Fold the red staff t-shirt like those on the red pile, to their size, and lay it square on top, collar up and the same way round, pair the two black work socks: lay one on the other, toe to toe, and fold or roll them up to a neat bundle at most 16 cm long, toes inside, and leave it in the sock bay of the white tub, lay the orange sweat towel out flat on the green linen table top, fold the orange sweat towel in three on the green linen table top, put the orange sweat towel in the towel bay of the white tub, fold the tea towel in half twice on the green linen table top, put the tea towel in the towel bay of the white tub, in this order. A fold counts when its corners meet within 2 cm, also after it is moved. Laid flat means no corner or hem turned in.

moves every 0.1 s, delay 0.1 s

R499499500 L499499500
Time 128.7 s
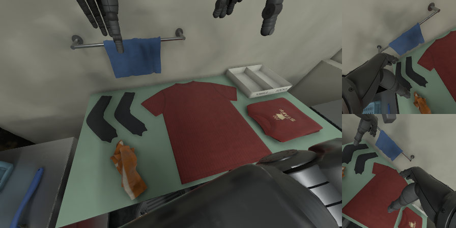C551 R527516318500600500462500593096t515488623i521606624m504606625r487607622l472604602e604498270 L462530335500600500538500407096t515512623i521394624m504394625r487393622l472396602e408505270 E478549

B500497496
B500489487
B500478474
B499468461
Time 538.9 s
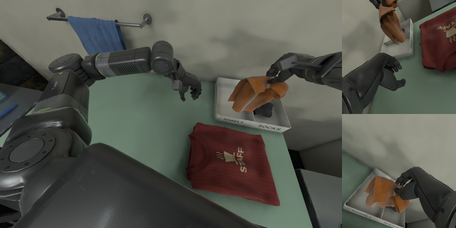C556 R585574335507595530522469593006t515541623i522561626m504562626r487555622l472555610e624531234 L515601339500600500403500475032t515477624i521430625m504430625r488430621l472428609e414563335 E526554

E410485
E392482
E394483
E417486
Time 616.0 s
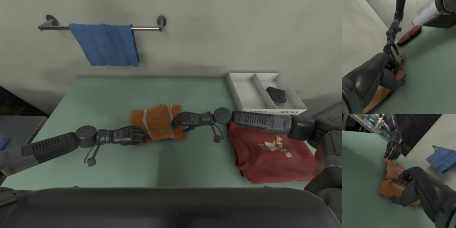C557 R508640319458591505410458510047t515516624i521578625m504578625r487578622l472580609e614580284 L458641301552585509416553486029t515475624i521431625m504431625r487430622l472428610e364578250 E500554

hold
hold
Lt500502501
R501500500t501493501
Lt500503501
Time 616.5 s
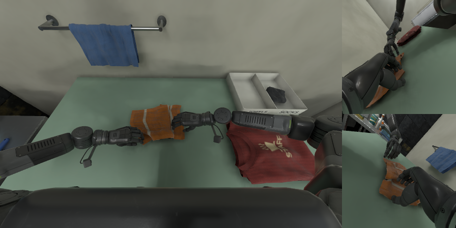C557 R507640319458591505410458511047t515516624i521578625m504578625r487578622l472580609e614580284 L455641300552585509416552486030t515475624i521430625m504430625r487429622l472427610e363576248 E500554

R501500500
Rt501494500
R501501500
L501498500t500503500
Rt500495500 L501494500t500504500
L501490500
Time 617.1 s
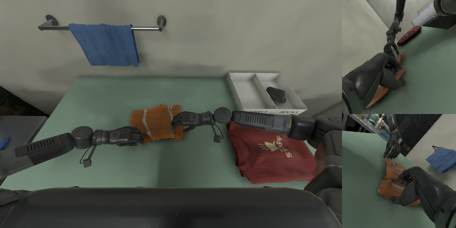C557 R507640319458591505410458511048t516515625i521578625m504578625r487578622l472580609e614579284 L455641300552585509416552486031t515477625i521430625m504430625r487429622l472427610e363575248 E500554

Rt500496500 L501490501500499502500t500499500
L502491502499497504500t500499500i500499500m500499500r500499500
L504490502498494507500
Rt499496500 L506488503498492509500i500498500m500499500r500499500l500499500
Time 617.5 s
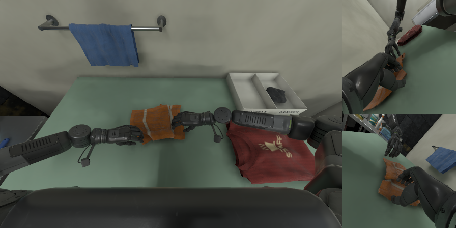C557 R507640319458591505410458511048t516515625i521578625m504578625r487578622l472580609e614579284 L456637300548587509415549483033t515478625i521430625m504430625r487429622l472427610e362573248 E500554

Rt499497500 L507489504497491510500i500499500m500499500
L507491505497491510500t500501500i500499500m500499500r500499500l500498500
L507494506497490509500
L507497505497490508500
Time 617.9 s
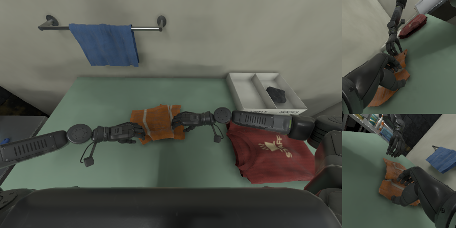C557 R507640319458591505410458511048t515515625i521578625m504578625r487578622l472580609e614579284 L457634302537592511412539473034t515478625i521429625m504429625r487428622l472426610e361569250 E500554

Rt499497500 L508499505496490508500e503501513
L508501506495489509500
L508502508495487509500i500499500m500499500r500499500
Rt499498500 L508504509495486509500r501500500
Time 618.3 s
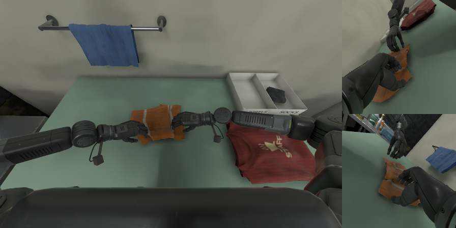C557 R508640319458591505410458511048t515515624i521578625m504578625r487578622l472580609e614580284 L460634304524597510413525458035t515478625i521428625m504428625r487427622l472425610e362569254 E500554

L508505510496487509500t500501500r500499500l500499500
L507507509496488509500
L506507507497491507500
L505505505498493505500
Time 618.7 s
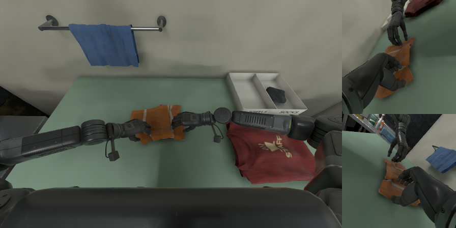C557 R507640319458591504410458511047t515515624i521578625m504578625r487578622l472580609e614580284 L462637307511599507419513443037t515479624i521427625m504427625r487427622l472425610e365577260 E500554

L503506503
L501510501
L500513500
L500513500
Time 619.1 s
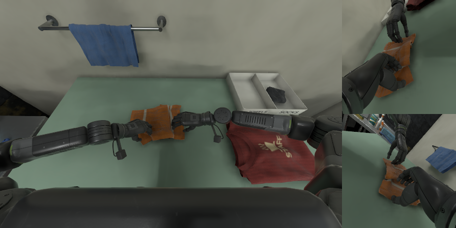C557 R507640319458591504410458511047t515516624i521578625m504578625r487578622l472580609e614580284 L463640308507600506421510439037t515479624i521427625m504427625r487426622l472424610e368581263 E500554

L500510500
L500507500
Rt499498500 L500504500
L500504500
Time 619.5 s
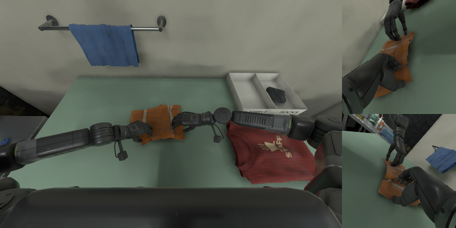C557 R508640319458591505410458511047t515516624i521578625m504578625r487578622l472580609e614580284 L463643308508600506421510439037t515479624i521427625m504427625r487426622l472424610e368583262 E500554

hold
Rt499498500 L500504500499500500500m500499500
hold
Lt501501500
Rt499499500 Lt501500500r500503500l500502500
L501504501t501493499i500504500m500502500r500506500l500506500
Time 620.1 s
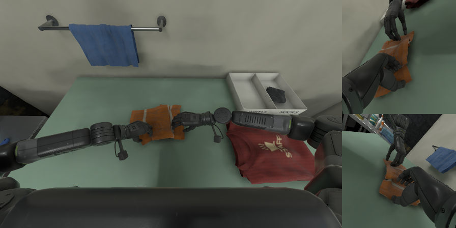C557 R507640319458591504410458511047t515516624i521578625m504578625r487578622l472580609e614580284 L463643308507600506421509439037t514479624i521427625m504427625r487426622l472424610e368583263 E500554

L501503501501500499500t502484497i500508498m500504499
L502503502t503474493i500513497m500506498
L502503502501500498500t503473491i499514496m500507498r500502500l500502500
L502502502i499512498m500507499r500503500l500503500
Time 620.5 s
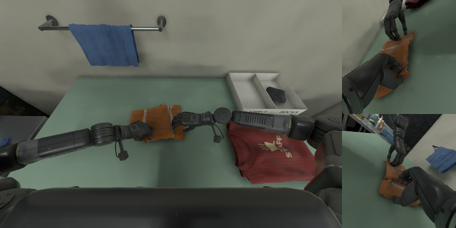C557 R507640319458591504410458511047t515516624i521578625m504578625r487578622l472580609e614580284 L463644309508599507421511440011t516460620i521436623m504432623r487432622l472430610e368583263 E500554

L501501501501500499500t501491497i500509498m500506499r500504500l500504500
L501501501501500499500t501491497i500510498m501506499r500504500l500504500
L501502501501500498500t501489496i500510497m501506499r500505500l500505500
Rt500499500 L502502501501500498500i499511497
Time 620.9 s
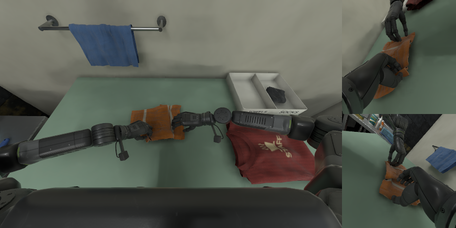C557 R508640319458591504410458511047t515516624i521578625m504578625r487578622l472580609e614580284 L464644309510599508421513440002t517455619i521439624m504438623r487437622l472435610e369584262 E500554

L502502501501500498500t501488495m500505499r500503500l500503500
L502502501501500498500t501487495i499512496m500505499r500502500l500502500
L502502502502500497500i500513496r500502500l500502500
L502502502502499497500t502486494m500505499r500502500
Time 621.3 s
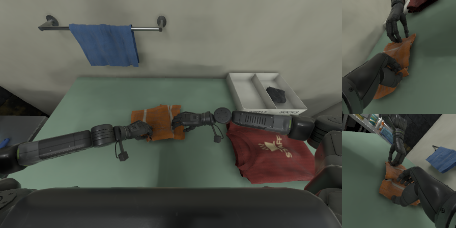C557 R508640319458591505410458511047t515516624i521578625m504578625r487578622l472580609e614580284 L465644310513599510422517440000t516455619i520439624m504440623r487441622l472439610e368584261 E500554

L502502502502499497500t502485494i500514495r500502500l501502500
L502502501i500515495m500506499r500502500
Rt500499501 L502502501l500502500
Lt501484493m500506498r500502500
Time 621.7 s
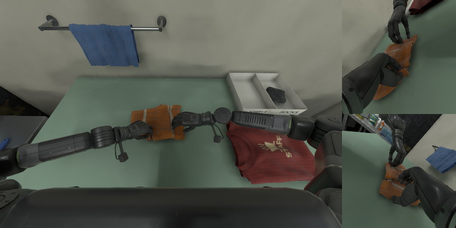C557 R508640319458591505410458511047t515516624i521578625m504578625r487578622l472580609e614580284 L466643310517598513423521440000t517455620i521439625m504441624r487443622l473441610e368584260 E500554

Lt501483492i498516494l500502500
Lm500506498
Li499517494r500501500
hold
Rt500499500 Lm501507498r500501500l500501500
Lt501482492
L501502500m501507497r500501500
Rt499499499 Li499518493
Lt501481491r500501500l500501500
Li498518493
hold
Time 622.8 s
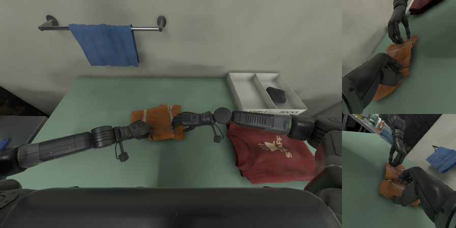C557 R508640319458591504410458511047t515516624i521578625m504578625r487578622l472580609e614580284 L466643310516598513423521440000t518455621i522439626m504442625r487447622l472445610e368585260 E500554

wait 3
R500502500
R500503500t500500501
L500500500499501501500
L500498500498502503500
L499494500496503506500
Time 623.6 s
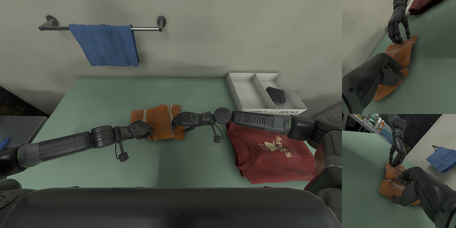C557 R508640319458591505410458511046t515517624i521578625m504578625r487578622l472580609e614580285 L466643310516598513422520441000t517454621i521439626m504442625r487447622l472445610e368585261 E500554

L498491500494505508500i499519493
Rt500498500 L497488499493506510500m500508497
L496488498493507510500
L494490497495509508500i500519493r500501500l500501500e500486514
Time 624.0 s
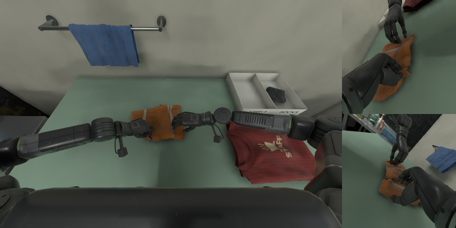C557 R508640319459591504410458511046t515517624i521578625m504578625r487578622l472580609e614579284 L464640310506600504417507445000t517455621i520439626m504443625r487447622l472445610e369582266 E500554

L491493495497511504500
Rt499497500 L489494495498513502500i500519493
L487495494499513500500t501480490m501507497r500501500
L486496493500514500500
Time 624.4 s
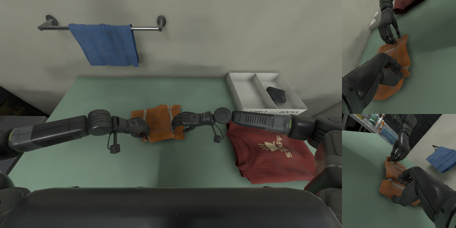C557 R508640319459591504410458511046t515517624i521578625m504578625r487578622l472580609e614579284 L461637307500600500409500458000t518455621i522440626m504444625r487448622l472446610e368576268 E500554

L484497492500514500500
L482497492500514500500t500479490m500507497
Rt499497501 L481497492500513500500
L481498491500513500500l500501500
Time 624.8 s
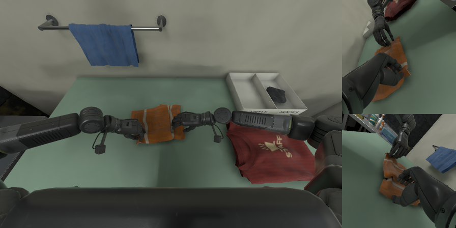C557 R508640319458591504410458511046t515516624i521578625m504578625r487578622l472580609e614579284 L454636304500600500403500475000t519455622i522440626m504445625r487448622l472446610e365571264 E500554

L482499491500512500500i498520492
L485499493500509500500r500501500
L490499496500506500500
L495500498
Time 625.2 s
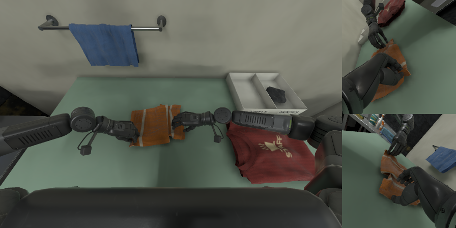C557 R508640319459591504410458511047t515516625i521578625m504578625r487578622l472580609e614579285 L448636301501600501401501489000t519455622i522439626m504445625r487449622l472447610e363567259 E500554

L499500500499501501500
hold
hold
hold
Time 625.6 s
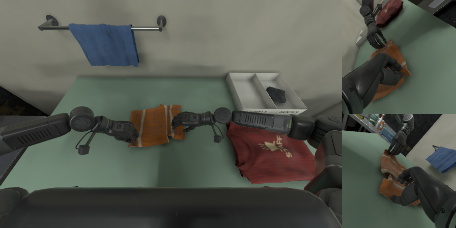C557 R508640319459591504410458511046t515516625i521578625m504578625r487578622l472580609e614579285 L447636301500600500400500490000t519455622i522439626m504445625r487449622l472447610e363567259 E500554

hold
Rt499496500
L500500501
hold
L500500501
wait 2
R500497500
R499492500
R497488503500500499500
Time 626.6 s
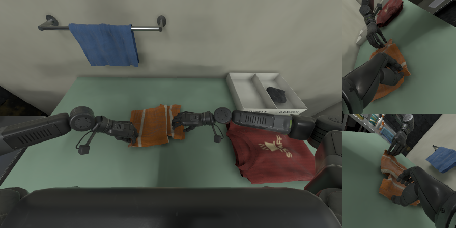C557 R508640319459591504410458511048t514515625i521578625m504578625r487578622l472580609e614579284 L447636301500600500400500490000t519455622i522439626m504445625r487449622l472447610e363567259 E500554

R495487506500500498500t500501500i500499500m500499500r500499500l500499500
R490483511500500495500t501506500i500497500m500498500r500494500l500494500
R484479515500500492500t501503500i500498500r500498500l500498500
R478481519500500490500t501504500i500498500m500498500r500497500l500497500e471456541
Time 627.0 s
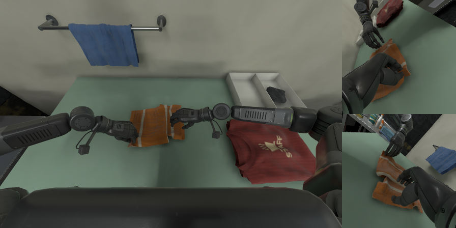C557 R505634321462593504408462511045t515516625i521576625m504576625r488575622l472577609e613574289 L447636301500600500400500490000t519455622i522439626m504445625r487449622l472447610e363567259 E500554

R474489519499500490500t500501500m500499500r500502500l500502500e464461540
R469496520499500492500i499500500e457469538
R467499519499501493500r500501500l500501500e453475534
R464500518499501493500
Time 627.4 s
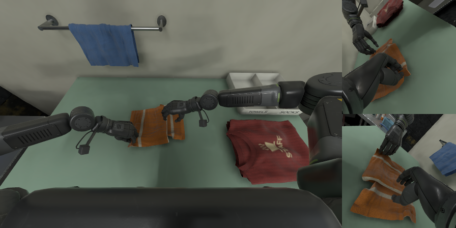C557 R495631329474596503404474511042t515518625i521575625m504575625r487576622l472578609e600560303 L447636301500600500400500490000t519455622i522439626m504445625r487449622l472447610e363567258 E500554

R463499517499501493500t500501500
R461500516500501493500i501500500
R459500516500501493500i501499500m500499500r500499500l500499500
R458501515500501493500e444492516
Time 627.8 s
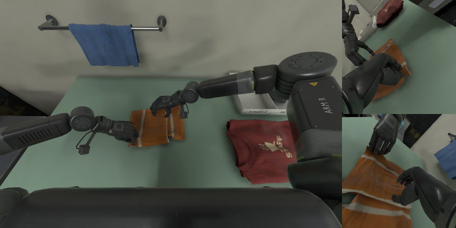C557 R480631335483599502402483513042t515518625i521575625m504575625r487576622l472578609e582553314 L447636301500600500400500490000t519455622i522439626m504445625r487449622l472447610e363567258 E500554

R458501514499501493500t500501500
R459502513500501493500
R460503511499501493500
R462504509500501495500
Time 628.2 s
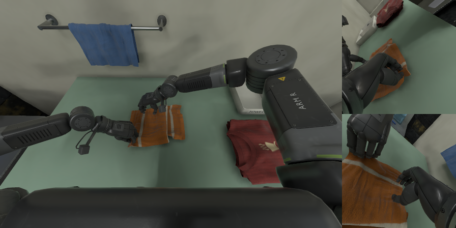C557 R465632341493600501401493514040t515519625i521575625m504574625r488575622l472577609e562552318 L448636301500600500400500490000t519455622i522439626m504445625r487449622l472447610e363567258 E500554

R463507507500500497500
R467511506
R470514505e470528495
R479512503e479526495
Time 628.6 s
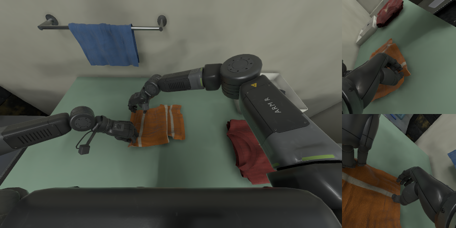C557 R451636344498600500401498514040t515519625i521574625m504574625r488575622l472577609e546558319 L448636301500600500400500490000t519455622i522439626m504445625r487449622l472447610e363567258 E500554

R487509501e487521496
R495508500e493515497
R498510500e496515497
R500510499e498514497
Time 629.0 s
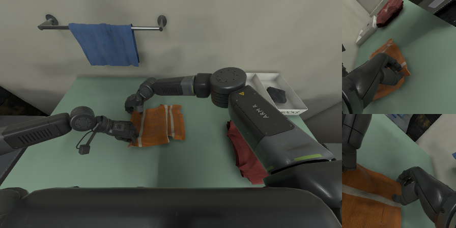C557 R446640344498600500401498514040t515519625i521574625m504574625r488575622l472577609e540566317 L448636301500600500400500490000t519455622i522439626m504445625r487449622l472447610e364567258 E500554

R501509499e499513497
R501506499e500511498
R501504499e500509498
Re498507499
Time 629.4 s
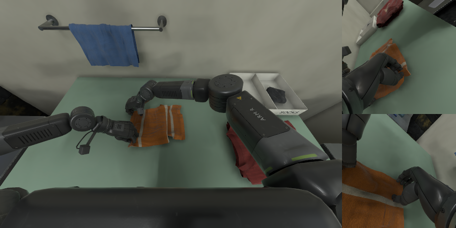C557 R445643345497600501401497514040t515519625i521574625m504574625r488575622l472577609e540571316 L448636301500600500400500490000t519455622i522439626m504445625r487449622l472447610e363567259 E500554

hold
hold
hold
R503503499t500504500i500498500m500499500r500495500l500495500
R504503499t501512498i499494499m500497499r500494500l500494500e503508499
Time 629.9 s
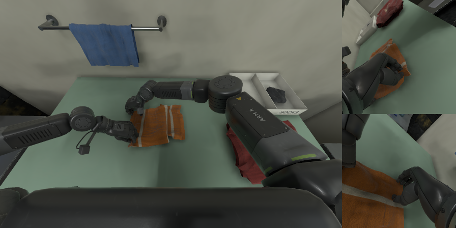C557 R445643345498600501401498514040t515519625i521574625m504574625r488575622l472577609e539572316 L448636301500600500400500490000t519455622i522439626m504445625r487449622l472447610e363567259 E500554

Rt502522495i499489498m500494499r500494500l500495500e505510498
R504503499t503530491i499485497m501491498l500496500
R504502499t502525492i500487497m501492498r500496500l500496500e504509498
R505501499i500489497m500492498r500495500l500495500e505509498
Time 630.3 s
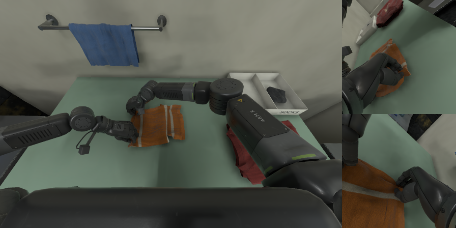C557 R446644345497600501401497514008t517542619i520562623m504567624r488568622l472570609e541574315 L448636301500600500400500490000t519455622i522439626m504445625r487449622l472447610e363567258 E500554

R504501498t501507498i500492498m500494499r500494500l500495500e505510497
R504501498t501505499i500492498m500495500l500495500e504508498
R504501498500500500500t500504499i500492498r500497500e504507498
R505501499t500505499i500491498m500496500r500497500l500497500e504507498
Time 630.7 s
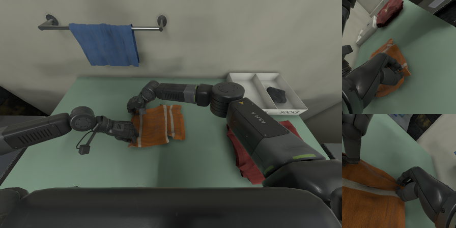C557 R447644344497600501401497514003t517545619i521562624m504563624r488562622l472563609e543577315 L448636301500600500400500490000t519455622i522439626m504445625r487449622l472447610e363567258 E500554

R505501499500500501500m500496499r500497500l500497500e505507498
R505502499t501509497i500490497m500495499e505508498
R505502499t501511495i499488496m500494498r500498500l501498500e504506498
R505502498500500500500t501513494i499487496m500493498r500498500
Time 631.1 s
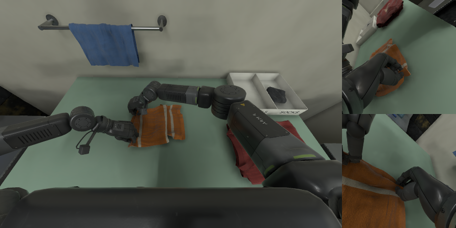C557 R448644344495600501401495514002t516544620i521561625m504561624r488558622l472560609e545580314 L448636301500600500400500490000t519455622i522439626m504445625r487449622l472447610e363567258 E500554

R506502499t502514493i499486495l500498500
R506502499500500501500t502515493i500485495m500493498r500498500
Rt502516493
R505502499i500485495l500499500
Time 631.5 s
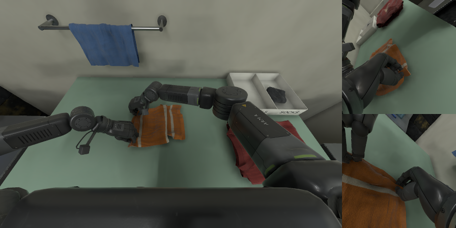C557 R449644344494600501401494514001t516545620i520561625m504560624r488557622l472558609e547581314 L448636301500600500400500490000t519455622i522439626m504445625r487449622l472447610e363567259 E500554

R504502499500500500500t502517492i499484494m500492497r500499500l500499500
Rr500498500l500498500
Ri499483494
Rt502517492m501492497
hold
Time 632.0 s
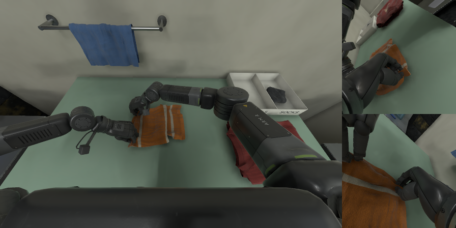C557 R449644344493600501401493514000t516545621i521560625m504559625r488554622l472556609e548581314 L448636301500600500400500490000t519455622i522439626m504445625r487449622l472447610e363567259 E500554

Rt502518492m501492497
Rm500491497
Ri499483494r500499500l500499500
Rt502519491
Ri499482493
Rm501491496r500499500l500499500
hold
Ri499482493
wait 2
R503499500 L503496500
R504494501500499498500m500490496 L505492501500501500500
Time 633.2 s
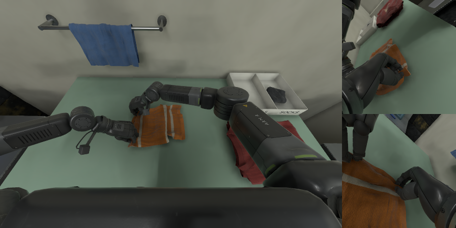C557 R449643344493600501401493514000t517545621i522560626m504559626r487553622l472554609e548581314 L448636301500600500400500490000t519455622i522439626m504445625r487449622l472447610e363567258 E500554

R505484504 L510485502501502500500
R505475506500499497500i498482493r500499500 L513479503500503500500
R506468507500498497500t502520490 L517474503
R507465507500498497500l501499500 L518472503500502499500
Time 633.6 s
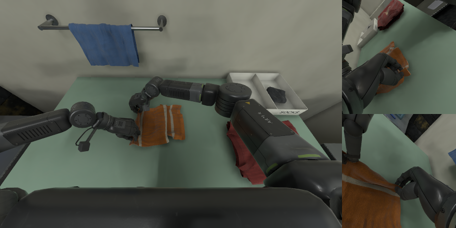C557 R451637346496600501401496513000t517544621i522560626m504558626r487552622l472554609e548578315 L451630302500600500400500493000t519455622i522439626m504445625r487449622l472447610e364567261 E500554

R509465507499498498500 L518470503500501498500
R511466507i499481493e507479505 L518470503
R514466506500499500500 L518470503500500498500
R516467506501500502500 L519470502500500497500
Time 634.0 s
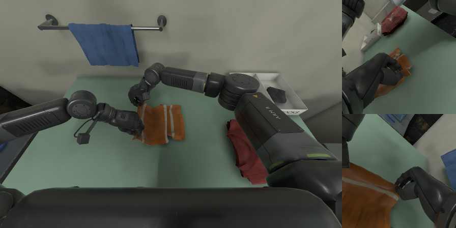C557 R454624349499600500401499511000t517544622i523559626m504558626r487552622l473553609e550571317 L458619304502600500400502494000t519455622i522439626m504445625r487449622l472447610e366567266 E500554

R517468505t501521490i497482493m501491496r500499500 L518470502501500497500e506493514
R519468506500500503500 L518470502500500497500
R521468505500500503500 L518470502500500498500
R522468505500500503500 L518470502500500497500
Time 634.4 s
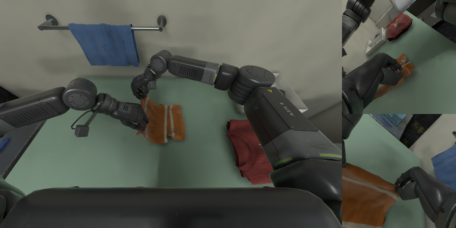C557 R461612351495600501401495511000t516544622i522559626m504557626r487551622l473553609e557565318 L465608305506600500400506494000t519455622i522439626m504445625r487449622l472447610e368565272 E500554

R522468505 L518470501
R523469504500500502500l500499500 L518470500500500497500
R523469503501500503500e521487498 L519470500
R523470502501500503500 L519471499500500497500
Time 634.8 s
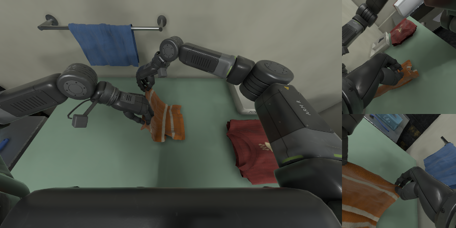C557 R468602353493600501401493511000t516544622i522559626m504557626r487551622l473553609e565561318 L470598306509600500401509494000t519455622i522439626m504445625r487449622l472447610e371563279 E500554

R522468501500500503500t502521490 L520471498
R522468500500500503500 L519471498500500497500
R521469500 L519471498
R522469500501501502500m501490496 L519471498500500497500e514485517
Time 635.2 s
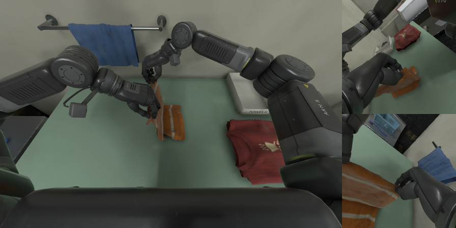C557 R476589353488599501401488511000t516544622i522560626m504557626r487551622l473552609e572556316 L478586306512599500401512494000t519454622i522439626m503445625r487449622l472447610e376560286 E500554

R521469500500500503500i498481492 L520471498e514485518
R522469500500500503500 L520471498500500497500e516485517
R522469500500500503500t502522489 L521471498501500497500t500479490
R523469500 L521470499501500497500
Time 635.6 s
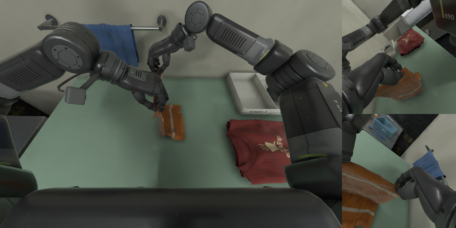C557 R484577353485599502402485510000t517544622i522559626m505557626r487551622l473552609e579553314 L486575306515599501401515494000t519454622i522439626m503445625r487449622l472447610e381555292 E500554

R522470500501500503500e516488493 L520471498500500497500
R522469500501500503500 L520471498i498521492m501507497l500501500
R521469500 L519471498500500498500
R522469500500501502500 L520471498500500497500t500479489
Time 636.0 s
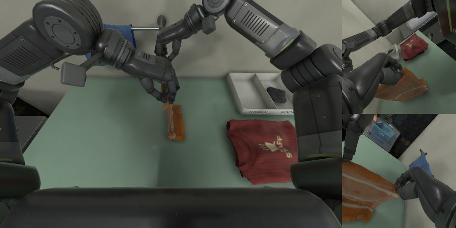C557 R491567353482598503402482510000t517545622i522559626m505557626r487551622l473552609e585548312 L492565306518598501402518494000t519454622i522439627m504445625r487449622l472447610e387549299 E500554

R522469500500501503500 L519471498i497522492m501508496r500501500
R521469500 L519471499500500497500
R521469500500500502500 L519471499
R521469500500500502500 L520471499501500498500l500501500
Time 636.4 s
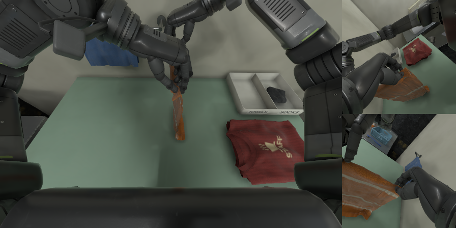C557 R499556353479598503403479511000t517545622i522559626m505557626r487551622l473552609e589545309 L499555306521598501402521494000t519455622i523440627m504445625r487450622l472448610e394543304 E500554

R521469500500500502500 L519471498501500498500
R521469500501500502500e507487494 L519470498500500497500e518481506
R520470500501500502500 L518472498e516480504
R517474499500500502500 L516475498500500498500e517483504
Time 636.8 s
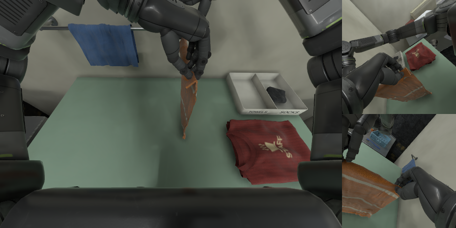C557 R508543353476597503404476510000t517545622i522560626m505557626r487551622l473552609e592541307 L508542305524597501403524494000t519455622i523440627m504445625r487450622l472449610e402537307 E500554

R512481500 L512482499e513488503
R508487500500501501500 L507487499i497522491e507494502
R504493501 L503493500500499499500
hold
